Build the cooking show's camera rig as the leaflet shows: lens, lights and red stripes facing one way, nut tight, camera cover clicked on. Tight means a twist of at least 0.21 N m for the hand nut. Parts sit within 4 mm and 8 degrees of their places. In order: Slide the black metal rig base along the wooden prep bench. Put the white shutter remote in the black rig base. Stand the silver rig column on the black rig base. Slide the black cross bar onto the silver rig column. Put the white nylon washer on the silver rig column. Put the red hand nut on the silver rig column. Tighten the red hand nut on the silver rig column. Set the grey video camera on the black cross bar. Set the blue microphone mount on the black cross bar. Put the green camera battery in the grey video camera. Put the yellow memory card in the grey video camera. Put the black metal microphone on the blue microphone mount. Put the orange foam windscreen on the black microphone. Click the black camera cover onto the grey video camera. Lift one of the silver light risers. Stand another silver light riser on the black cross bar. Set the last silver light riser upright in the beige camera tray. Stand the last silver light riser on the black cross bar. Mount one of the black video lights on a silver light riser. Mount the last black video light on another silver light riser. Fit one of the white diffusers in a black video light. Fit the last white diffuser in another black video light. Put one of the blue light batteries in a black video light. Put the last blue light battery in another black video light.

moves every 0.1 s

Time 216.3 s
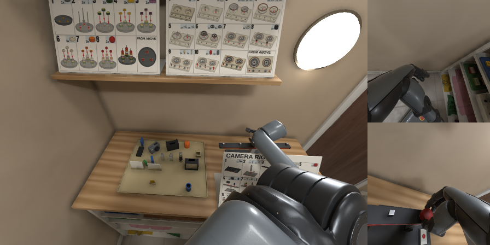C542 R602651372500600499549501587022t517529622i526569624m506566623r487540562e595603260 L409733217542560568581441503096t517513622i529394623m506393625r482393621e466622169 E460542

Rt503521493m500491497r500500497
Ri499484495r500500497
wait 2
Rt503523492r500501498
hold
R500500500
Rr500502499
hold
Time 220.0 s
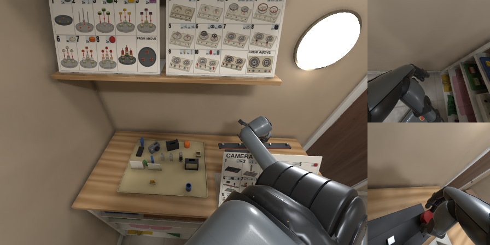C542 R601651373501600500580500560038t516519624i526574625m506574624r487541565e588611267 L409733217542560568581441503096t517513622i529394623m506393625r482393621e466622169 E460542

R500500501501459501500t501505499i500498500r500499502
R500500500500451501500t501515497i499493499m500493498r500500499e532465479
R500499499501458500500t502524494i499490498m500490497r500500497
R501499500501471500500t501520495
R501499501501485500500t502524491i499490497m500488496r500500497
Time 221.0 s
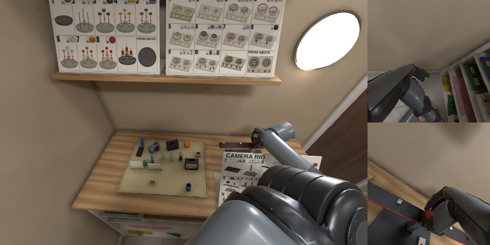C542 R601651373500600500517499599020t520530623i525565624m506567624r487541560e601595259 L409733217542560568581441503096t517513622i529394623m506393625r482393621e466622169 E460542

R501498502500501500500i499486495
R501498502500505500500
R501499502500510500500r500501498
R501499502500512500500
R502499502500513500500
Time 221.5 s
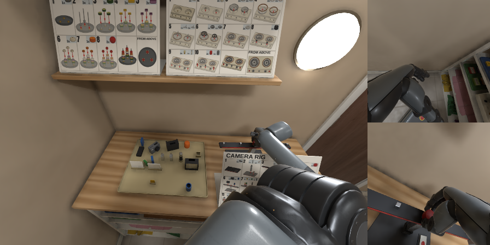C542 R601651373500600500527500596020t518530623i525564624m506568624r487542557e599599260 L409733217542560568581441503096t517513622i529394623m506393625r482393621e466622169 E460542

R502499502500513500500
R502499501500513500500
R503499501500513500500
R503499501500514500500
R503499501500514499500t507533486i499489496m500481492r500501500
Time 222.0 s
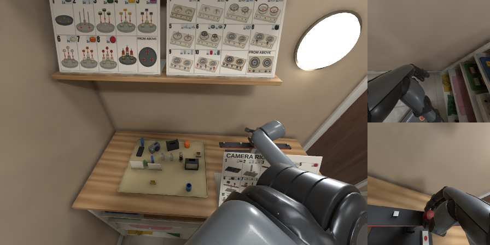C542 R601651373499600500551500586020t513530622i525562623m506569624r486542556e595604261 L409733217542560568581441503096t517513622i529394623m506393625r482393621e466622169 E460542

R503499500500513499500
R503499500500509500500
hold
Rt510533486m500480492
hold
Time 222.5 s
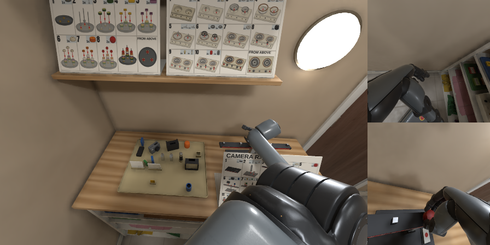C542 R601651374500600500560500580020t513530622i525562623m506569624r486543556e593607263 L409733217542560568581441503096t517513622i529394623m506393625r482393621e466622169 E460542

R504499499500502500500
R506499498500507499500
R507499497500512499500
R507499497500514499500
R506499498500514500500e495504506
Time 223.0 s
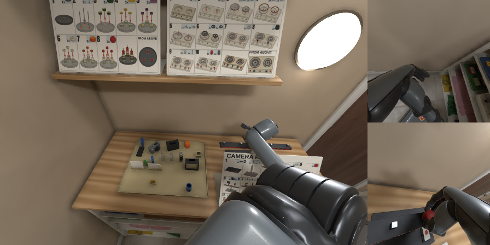C542 R602651373500600500569500572020t514529623i525563623m506569624r486543556e591609264 L409733217542560568581441503096t517513622i529394623m506393625r482393621e467622169 E460542

R506499497500509500500t509533485
R507499497 L501499500
R507499497500503499500
hold
hold
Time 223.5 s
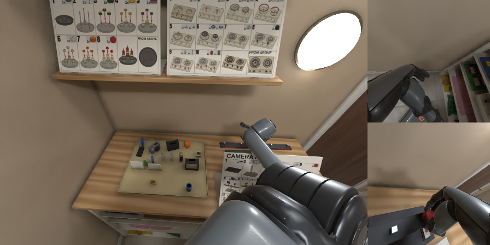C542 R602651373500600500574500567020t515529623i525563623m506569624r486543556e590609265 L409733217542560568581441503096t517513622i529394623m506393625r482393621e467623169 E460542

R502500499500500500500t510534485
hold
hold
hold
R502500500 L500500499
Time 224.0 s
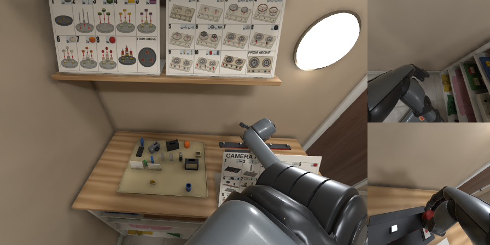C542 R601651373500600500573500569020t515529623i525563623m506569624r486543556e590609265 L409733217542560568581441503096t517513622i529394623m506393625r482393621e466623169 E460542

R501500500500500500500
hold
hold
hold
R500500500500500500500t510534485m500480491 B500500500
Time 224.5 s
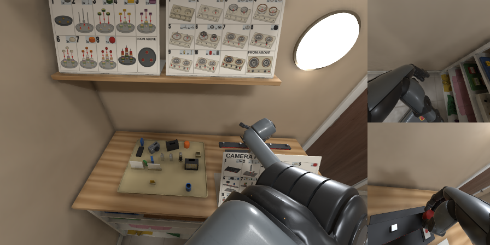C542 R601651374500600500572500570020t516529623i525563623m506569624r486543556e590609265 L409733217542560568581441503096t517513622i529394623m506393625r482393621e466623169 E460542

hold
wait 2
Rt509529488i499491497m500483493
Rt504513497i500496499m500493498
Rt500499500i500501500m500500501
Ri500501500m500501500
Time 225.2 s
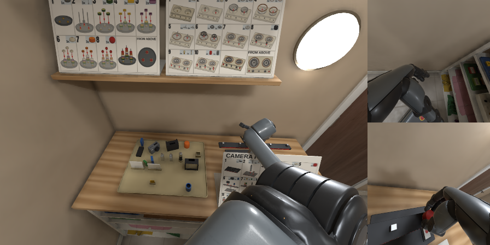C542 R600651374500600500571500570023t516527623i525564624m506569624r486543556e590609265 L409733217542560568581441503096t517513622i529394623m506393625r482393621e466623169 E460542

Rt500499500i500502500m500502500
Rt500499499i500502500m500502499
Rt500496500i500505500m500504500
Rt501491500i501509501m500507500r500499505
Rm500505501
Rt501496501m500501501r500499505
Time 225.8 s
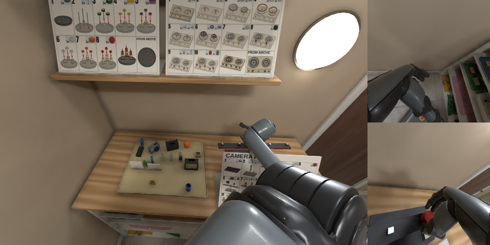C542 R601651374500600500572500570039t517519623i526573624m506576624r487542560e590609265 L409733217542560568581441503096t517513622i529394623m506393625r482393621e466623169 E460542

Rt500499500i500502500r500499505
Rt500501500m500499500r500499505
Ri500501500r500499504
hold
hold
